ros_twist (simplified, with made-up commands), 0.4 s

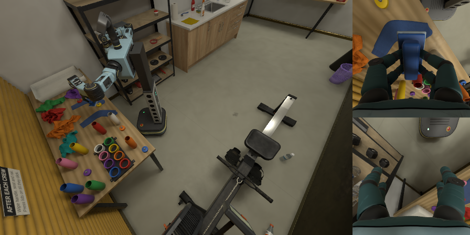R 329 -330 1049, 0 0 -100, 0 100 0, 112, tips 19 -66 131, 19 66 131, -19 66 131, -19 -66 131. L 328 328 1049, -1 0 -100, -100 -1 1, 23, tips 19 19 130, 19 -20 131, -19 -20 131, -19 19 131. Base. Camera -468 1093 1869, 4 -56 -83, -100 0 -5

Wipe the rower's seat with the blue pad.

right_twist: {linear: {x: 0.000, y: 0.001, z: 0.001}, angular: {x: 0.00, y: 0.00, z: 0.00}}
right_gripper: {position: 0.112}
right_thumb: {thumb_x: 0.000, thumb_y: 0.000, thumb_z: 0.000}
right_index: {index_x: 0.000, index_y: 0.000, index_z: 0.000}
right_middle: {middle_x: 0.000, middle_y: 0.000, middle_z: 0.000}
right_ring: {ring_x: 0.000, ring_y: 0.000, ring_z: 0.000}
left_twist: {linear: {x: 0.000, y: 0.000, z: 0.000}, angular: {x: 0.00, y: 0.00, z: 0.00}}
left_gripper: {position: 0.008}
left_thumb: {thumb_x: 0.000, thumb_y: 0.000, thumb_z: 0.000}
left_index: {index_x: 0.000, index_y: 0.000, index_z: 0.000}
left_middle: {middle_x: 0.000, middle_y: 0.000, middle_z: 0.000}
left_ring: {ring_x: 0.000, ring_y: 0.000, ring_z: 0.000}
cmd_vel: {linear: {x: -0.153, y: 0.143}, angular: {z: 0.175}}
